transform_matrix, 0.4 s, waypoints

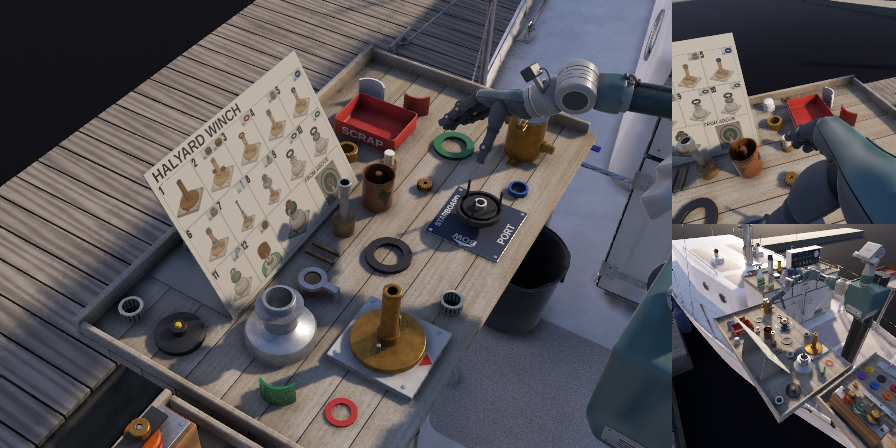R 539 -326 173, 28 60 -75, 91 -42 0, 96, tips 15 -12 123, 21 106 124, 4 104 125, -13 106 122, -28 104 102. Base. Camera 44 729 1094, 42 -57 -71, -80 -61 1
matrix: 0.315 0.908 0.277 0.539 0.678 -0.419 0.604 -0.326 0.664 -0.003 -0.747 0.173; gripper: 0.096; thumb: 0.015 -0.012 0.123; index: 0.021 0.106 0.124; middle: 0.004 0.104 0.125; ring: -0.013 0.106 0.122; little: -0.028 0.104 0.102
base: 0.000 0.000 0.000

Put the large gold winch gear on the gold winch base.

gripper: 0.071; index: 0.016 0.106 0.124; middle: 0.006 0.044 0.075; ring: -0.010 0.040 0.066; little: -0.021 0.038 0.063
